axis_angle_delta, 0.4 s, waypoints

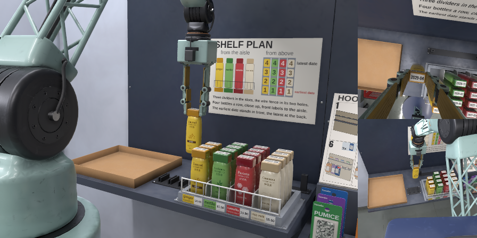R 805 100 261, 0 1 -100, 0 -100 -1, 49. Base. Camera -309 -500 453, 84 51 -18, 52 -86 2

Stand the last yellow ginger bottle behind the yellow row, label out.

position: -2.1 -11.5 -0.6; rotation: -0.95 0.30 -0.08 0.8; gripper: 4.3
base: 0.0 0.0 0.0
